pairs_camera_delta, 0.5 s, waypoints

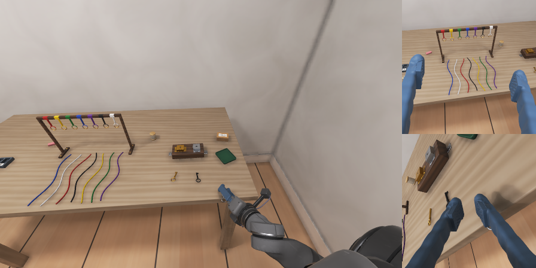R 97 231 659, -31 -15 94, 72 60 34, 18. L -610 62 152, 8 -28 96, 98 21 -2, 124. Camera 1439, 0 -78 -62

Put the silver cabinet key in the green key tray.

R: position x=+19 y=+47 z=-28 rotation rx=+5.6 ry=-12.8 rz=+20.2 | L: position x=+0 y=+0 z=+0 rotation rx=+0.0 ry=+0.0 rz=+0.0
